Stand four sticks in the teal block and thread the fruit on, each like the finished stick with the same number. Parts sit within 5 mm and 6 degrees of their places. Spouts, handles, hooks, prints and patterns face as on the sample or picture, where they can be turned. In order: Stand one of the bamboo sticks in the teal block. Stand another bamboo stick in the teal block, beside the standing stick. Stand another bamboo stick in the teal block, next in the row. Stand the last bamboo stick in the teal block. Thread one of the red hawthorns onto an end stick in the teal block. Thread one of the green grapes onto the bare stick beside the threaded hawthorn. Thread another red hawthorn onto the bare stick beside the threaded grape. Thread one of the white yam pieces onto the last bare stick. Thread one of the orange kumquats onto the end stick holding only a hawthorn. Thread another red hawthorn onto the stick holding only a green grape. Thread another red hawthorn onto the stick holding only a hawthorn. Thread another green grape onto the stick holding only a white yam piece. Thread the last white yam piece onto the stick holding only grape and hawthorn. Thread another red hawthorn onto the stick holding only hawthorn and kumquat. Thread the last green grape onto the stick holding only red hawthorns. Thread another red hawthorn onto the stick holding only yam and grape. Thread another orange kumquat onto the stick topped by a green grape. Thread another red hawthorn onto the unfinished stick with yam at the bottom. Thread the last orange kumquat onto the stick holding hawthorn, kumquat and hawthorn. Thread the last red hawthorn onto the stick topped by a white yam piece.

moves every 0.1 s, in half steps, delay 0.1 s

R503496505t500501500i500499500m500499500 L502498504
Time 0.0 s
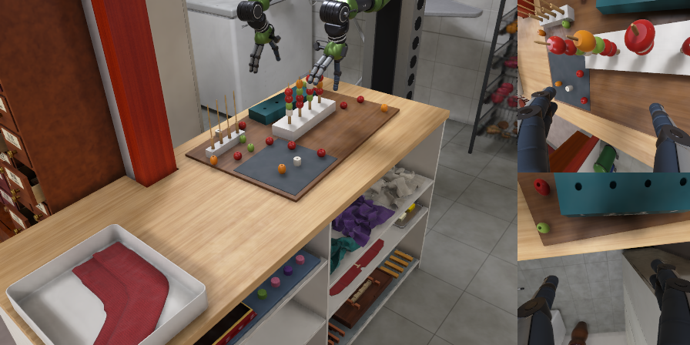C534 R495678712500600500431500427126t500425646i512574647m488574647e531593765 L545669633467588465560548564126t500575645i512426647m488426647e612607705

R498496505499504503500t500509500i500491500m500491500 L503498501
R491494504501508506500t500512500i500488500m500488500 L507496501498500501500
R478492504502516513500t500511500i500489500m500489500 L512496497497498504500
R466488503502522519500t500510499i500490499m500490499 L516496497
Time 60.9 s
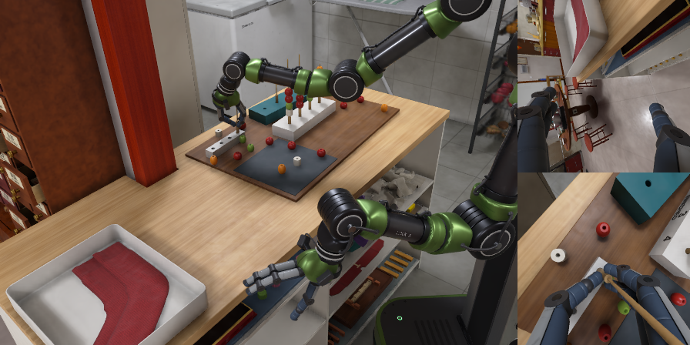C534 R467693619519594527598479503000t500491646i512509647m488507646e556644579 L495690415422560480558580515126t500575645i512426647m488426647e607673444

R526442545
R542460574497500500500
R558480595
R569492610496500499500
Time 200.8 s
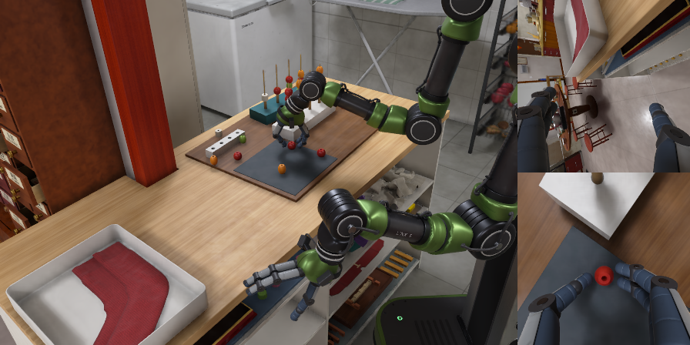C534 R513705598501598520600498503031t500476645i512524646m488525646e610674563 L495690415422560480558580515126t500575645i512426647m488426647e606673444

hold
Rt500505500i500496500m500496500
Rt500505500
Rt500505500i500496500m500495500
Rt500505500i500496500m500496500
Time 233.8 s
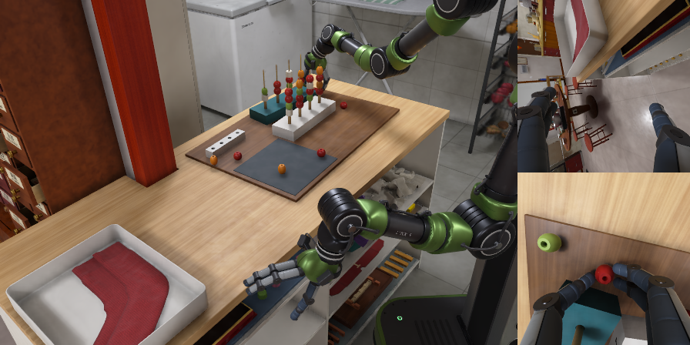C534 R544706705500600500594500465022t500481646i512520646m488519646e596647620 L495690416422560480558580515126t500575645i512426647m488426647e606673444

Rt500500499i500501500m500496500
Rt500502499i500499500m500499500
Rt500506498i500496499m500497499
Rt500509497i500494498m500496498
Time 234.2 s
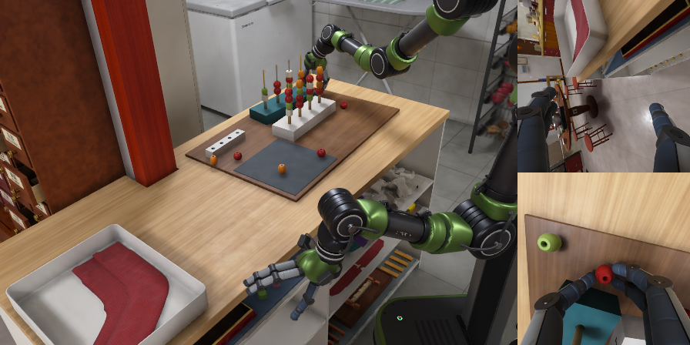C534 R544706705500600500594500465020t500482645i512520647m488518647e596647620 L495690416422560480558580515126t500575645i512426647m488426647e606673444

R501496499t500507498i500495498
R501482499
R503462497
R507434490
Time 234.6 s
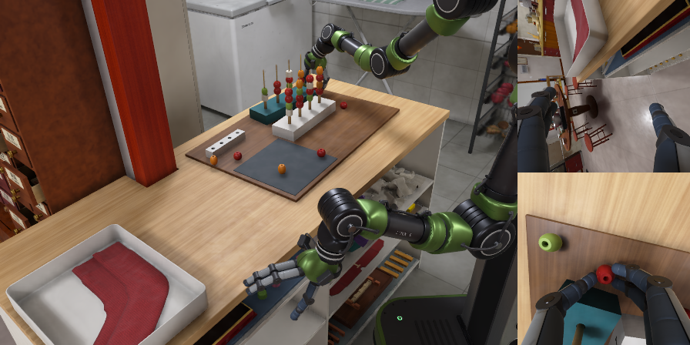C534 R544705705500600500594500465018t500483645i512519646m488518646e596647620 L495690416422560480558580515126t500575645i512426647m488426647e606673444

R511410480
R518390467
R521378456
R518376447t500507498i500494498m500494498
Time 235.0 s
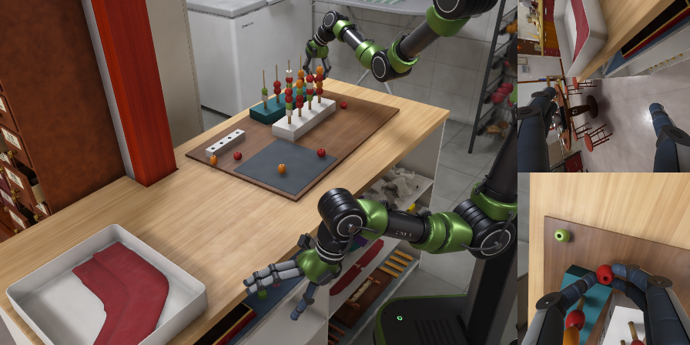C534 R546688701499600501594501465018t500483645i512519646m488518646e597650617 L495690416422560480558580515126t500575645i512426647m488426647e606673444

R509374445t500508498i500493498
R492376451m500493498
R477378461t500508497
R454390472
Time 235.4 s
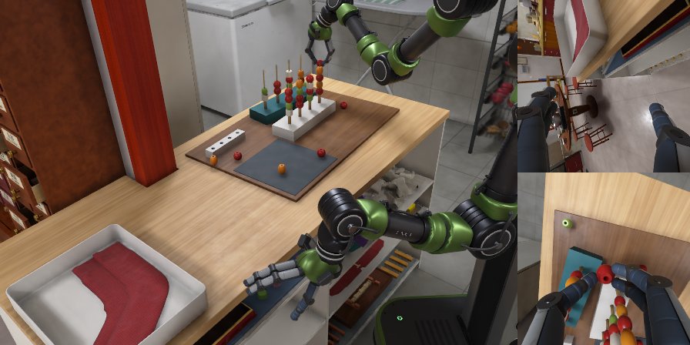C534 R546667693499600501594501465017t500484645i512519646m488517646e596650617 L495690416422560480558580515126t500575645i512426647m488426647e606673444

R439404479
R438428484t500505499i500495499m500495499
R446448486
R467470490m500495498
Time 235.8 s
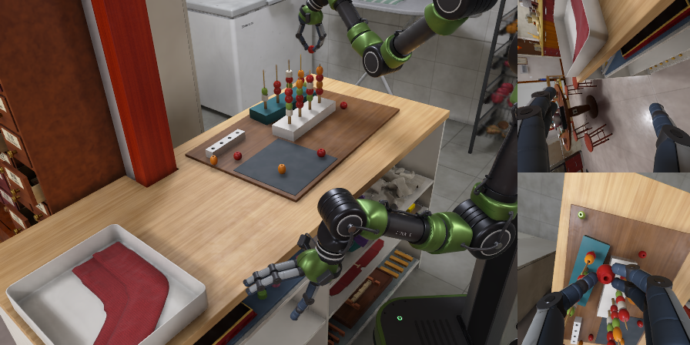C534 R536654690500600500594500465018t500483646i512519647m488517647e589644620 L495690416422560480558580515126t500575645i512426647m488426647e606673444

R486484495t500505498
hold
hold
hold
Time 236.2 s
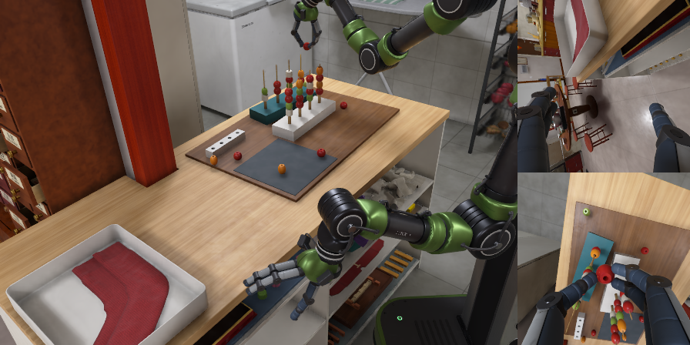C534 R534653690500600500594500465018t500483646i512519647m488517646e587642621 L495690416422560480558580515126t500575645i512426647m488426647e606673444

R494498500
R487500504
R477502509
R475506512
